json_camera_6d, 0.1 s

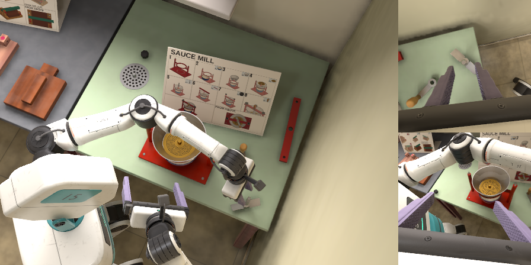R -129 144 1285, -20 -44 88, 95 15 29, 128. L 150 204 1558, 22 46 86, -47 82 -32, 44. Base. Camera 1651, 2 -35 -94
{"right": {"position": [-0.129, 0.144, 1.285], "rotation": [0.258, -0.886, -0.386, 0.945, 0.149, 0.290], "gripper": 0.128}, "left": {"position": [0.150, 0.204, 1.558], "rotation": [0.857, 0.329, -0.396, -0.466, 0.823, -0.325], "gripper": 0.044}, "base": [0.000, 0.000, 0.000]}

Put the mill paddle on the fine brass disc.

{"right": {"position": [-0.129, 0.143, 1.285], "rotation": [0.258, -0.886, -0.386, 0.945, 0.149, 0.290], "gripper": 0.128}, "left": {"position": [0.150, 0.206, 1.562], "rotation": [0.857, 0.328, -0.396, -0.465, 0.824, -0.324], "gripper": 0.044}, "base": [0.000, 0.000, 0.000]}
